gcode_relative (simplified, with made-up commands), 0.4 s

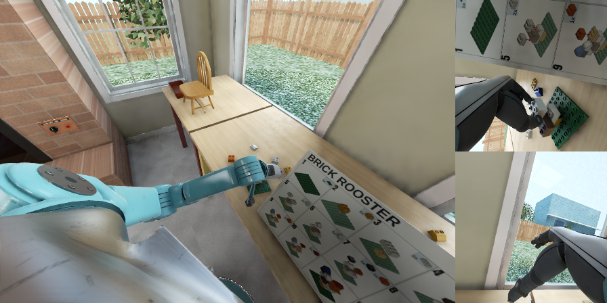R 571 -394 313, 70 1 -71, 51 -70 50, 96, tips 15 -12 123, 21 106 124, 4 106 125. L 518 142 88, 34 40 -85, -75 66 1, 14, tips 14 -27 124, 15 -67 125, 6 -45 63. Base. Head 36 46. Camera 156 47 584, 56 41 -72, 59 -81 0

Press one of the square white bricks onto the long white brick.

T2 G91 G1 X-0.3 Y0.0 Z-9.5 A0.1 B-0.2 C0.4 S0.0
